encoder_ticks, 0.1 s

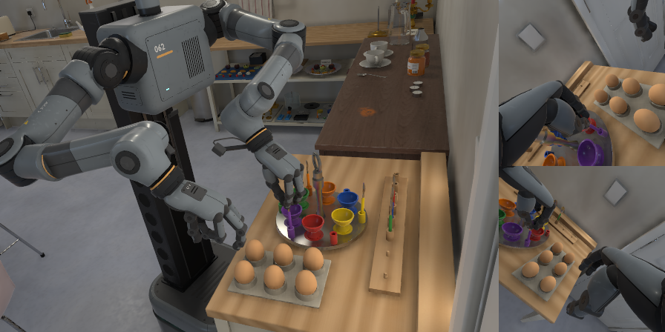R joints -4 66 3 119 65 -64 5, 521 -378 166, 0 0 -100, 94 34 0, 67, tips 16 5 123, 27 88 125, 6 89 125, -13 40 66. L joints 81 13 -77 75 -139 74 -102, 548 -172 123, 7 1 -100, -99 11 -7, 0, tips 17 -39 123, 24 -52 124, 6 -54 124, -13 -42 57. Torso joints 682. Base. Camera 971 -782 655, -56 66 -50, 81 57 -14
2004,2800,2079,3404,2789,1325,2108,67,16,5,123,27,88,125,6,89,125,-13,40,66,2965,2201,1175,2906,462,2888,890,0,17,-39,123,24,-52,124,6,-54,124,-13,-42,57,682,0,0,2048

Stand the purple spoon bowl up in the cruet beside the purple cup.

2004,2800,2079,3404,2789,1324,2108,67,17,5,123,28,88,124,6,89,125,-13,40,66,2961,2198,1170,2901,457,2881,894,0,19,-44,121,24,-48,123,6,-52,123,-13,-43,56,682,0,0,2048
